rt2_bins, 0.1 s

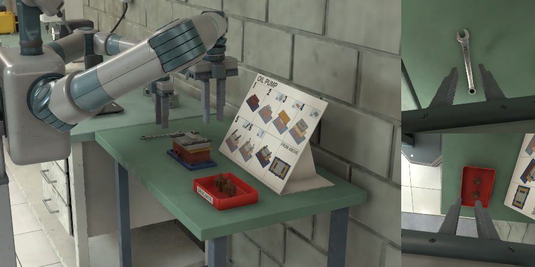R 480 -301 244, 0 0 -100, 100 0 0, 30. L 552 292 52, -1 -1 -100, 2 -100 1, 45. Camera -249 -1834 756, 39 87 -31, 91 -41 0

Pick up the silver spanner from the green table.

0 128 128 128 128 128 128 196 128 128 125 129 128 128 165
